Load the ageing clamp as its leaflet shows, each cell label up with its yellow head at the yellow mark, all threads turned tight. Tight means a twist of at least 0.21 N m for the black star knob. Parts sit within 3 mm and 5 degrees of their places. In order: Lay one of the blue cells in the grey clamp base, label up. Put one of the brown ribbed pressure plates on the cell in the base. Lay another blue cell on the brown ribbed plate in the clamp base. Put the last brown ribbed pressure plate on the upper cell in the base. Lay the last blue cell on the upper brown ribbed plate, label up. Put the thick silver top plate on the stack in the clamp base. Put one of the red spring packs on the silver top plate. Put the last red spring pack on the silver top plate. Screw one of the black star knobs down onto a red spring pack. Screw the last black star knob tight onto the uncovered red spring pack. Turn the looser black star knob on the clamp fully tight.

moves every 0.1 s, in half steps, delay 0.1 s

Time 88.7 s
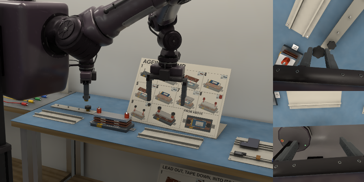C516 R530592537500600500594500465110e526494467 L450617628500600501485499599032e379524626

L557462412498424499500e566460482
L553474419498430499500e562484484
L541482438498444499500
L527488458498460499500
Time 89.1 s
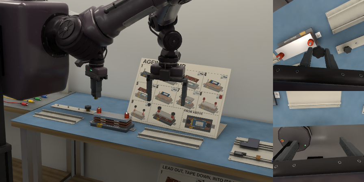C516 R530592537500600500594500465110e526494467 L463610610500600500436500577032e393516623

L512494479500480500500
L501498493500494500500
hold
hold
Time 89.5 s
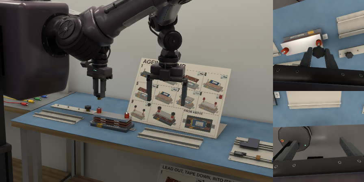C516 R530592537500600500594500465110e526494467 L465609606500600500426500568032e397517622

hold
hold
L499512502
L499528502
L498536499
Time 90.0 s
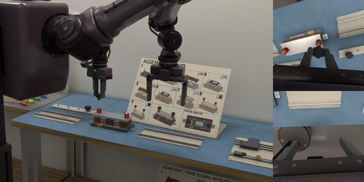C516 R530592537500600500594500465110e526494467 L465610606500600500427500568032e397517622

L497536497
L497528500
L496518499
L496508499
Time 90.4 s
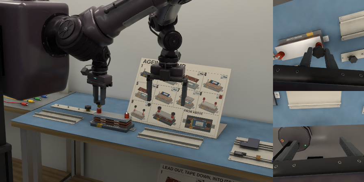C516 R530592537500600500594500465110e526494467 L465618606500600500427500568032e399522622

hold
hold
L498500499500526500500e504494498
L498500499500556500500
